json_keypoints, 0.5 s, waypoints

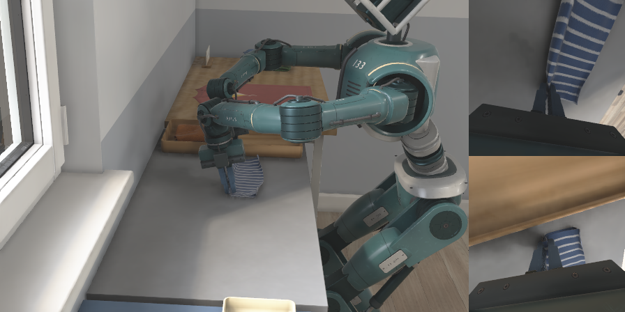R 439 9 775, -24 1 -97, -97 1 24, 8. L 442 218 775, -23 0 -97, -97 0 23, 6. Base. Camera 359 1727 1461, 5 -93 -37, -100 -6 3
{"right": {"points": [467.3, 8.8, 891.6, 452.4, 9.2, 771.7, 425.6, 9.6, 778.2]}, "left": {"points": [469.4, 218.0, 891.5, 429.2, 217.6, 777.7, 454.5, 217.7, 771.8]}, "base": [0.0, 0.0, 0.000]}

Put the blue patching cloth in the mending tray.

{"right": {"points": [462.8, -0.5, 978.2, 443.1, -2.5, 859.4, 423.6, -4.7, 864.4]}, "left": {"points": [439.7, 207.8, 979.0, 401.3, 202.7, 865.0, 420.5, 204.9, 860.2]}, "base": [-0.1, 0.0, 0.000]}
